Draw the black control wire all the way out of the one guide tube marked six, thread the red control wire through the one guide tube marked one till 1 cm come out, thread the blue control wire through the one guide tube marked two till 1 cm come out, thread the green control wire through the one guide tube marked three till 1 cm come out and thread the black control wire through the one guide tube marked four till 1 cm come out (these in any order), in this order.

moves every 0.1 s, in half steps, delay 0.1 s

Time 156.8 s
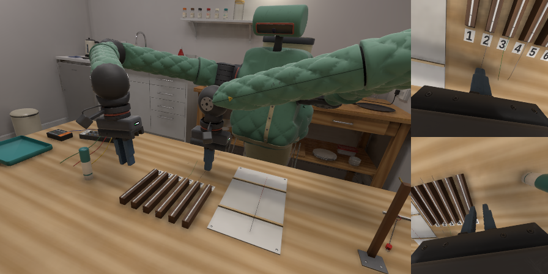C524 R453580381513599494408514536016e403515502 L509592399500600500407500537000e619492356

hold
hold
L503498500
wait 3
L503498497
L503498492
hold
hold
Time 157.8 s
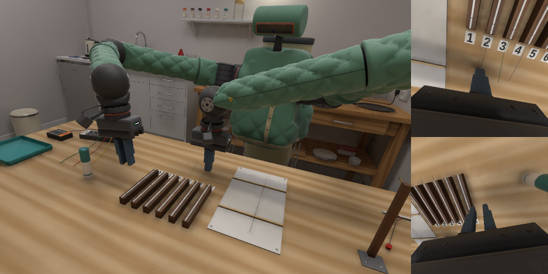C524 R453580381513599494408514536016e403515502 L510593398500600500407500537000e620492356

hold
L489496469
L477496439e494520494
L477498439e492518494
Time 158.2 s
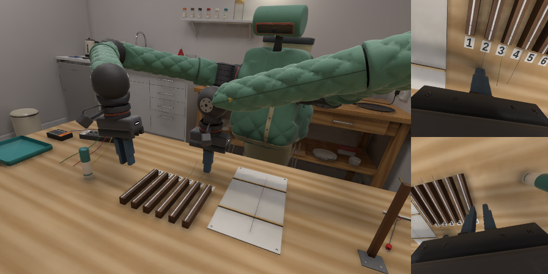C524 R453580381513599494408514536016e403515502 L508592394500600500407500537000e620493356

L486498463500500500518e490514496
L495496483
hold
hold
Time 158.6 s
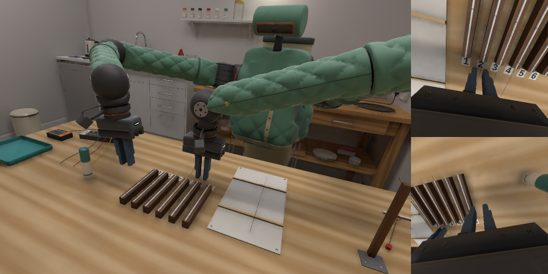C524 R453580381513599494408514536016e403515502 L505593387500600500407500537018e620494355

L506498509
L519502543
L534504584e491496503
L544504605e489490506
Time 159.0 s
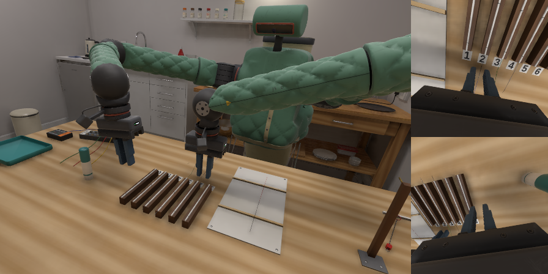C524 R453580380513599495408514536016e403515502 L507593392500600500407500537018e620494355

L543504607e483492505
L543506607e480494503
L544506608e472494505
L543506607e469492505
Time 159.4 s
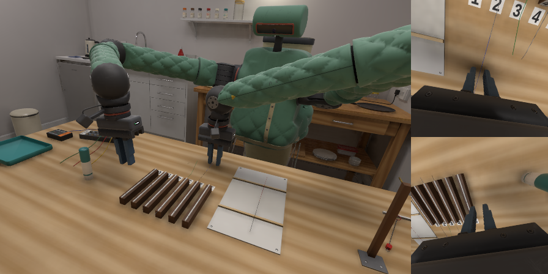C524 R453580381513599494408514536016e403515502 L516595415500600499407500537018e617490357

L540506598e465498507
L528502565
L512500527
hold
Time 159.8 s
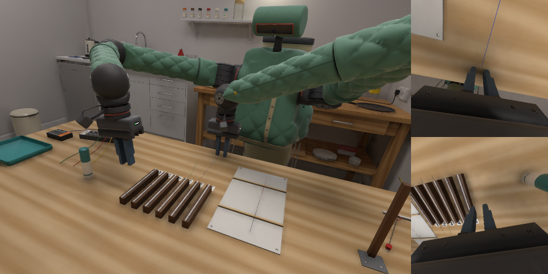C524 R453580381513599494408514536016e403515502 L522596431500600499407500537018e611487359

L503498500500500500482
hold
hold
hold
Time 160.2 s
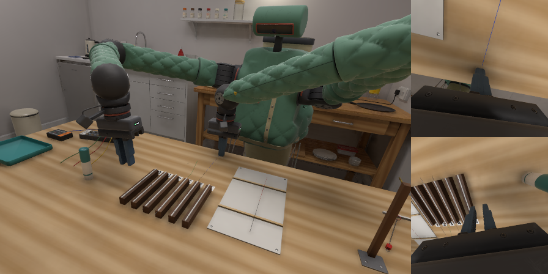C524 R453580381513599494408514536016e403515502 L522596431500600499407500537000e610487359

L501498496
L495496477
L484494455
L474494433e526516486
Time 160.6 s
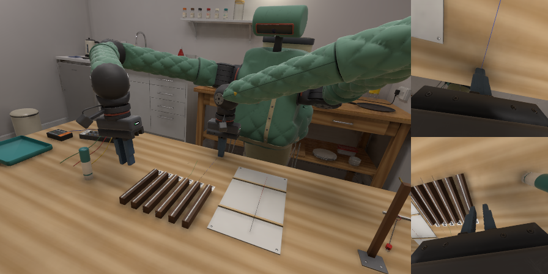C524 R453580381513599494408514536016e403515502 L521596428500600499407500537000e611487359

L471492422e524518488
L471492422e520518489
L474492428e516520490
L477492439e509518492
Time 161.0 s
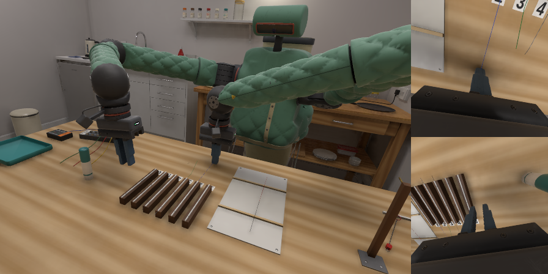C524 R453580381513599494408514536016e403515502 L515595412500600500407500537000e616490357

L482494453e504516493
L489496469e500514494
L496496484e499512496
L503492500e497506497
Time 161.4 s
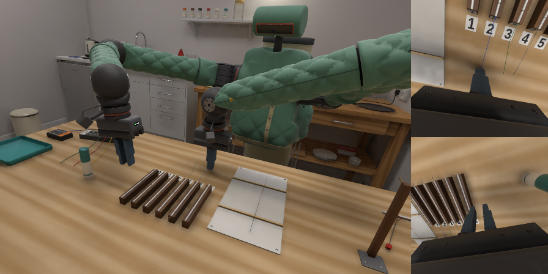C524 R453580381513599494408514536016e403515502 L511594403500600500407500537000e618491356

L507490513e496504499
L507492513e496504499
Le497508497
hold
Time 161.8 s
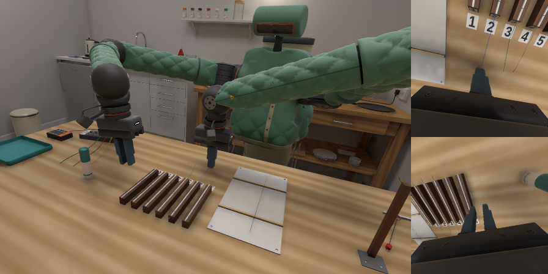C524 R453580381513599494408514536016e403515502 L512593405500600499407500537000e619491357

hold
L507476493500500500526
L514456480
L532448452501502501500e558492499
L549456427e581500497
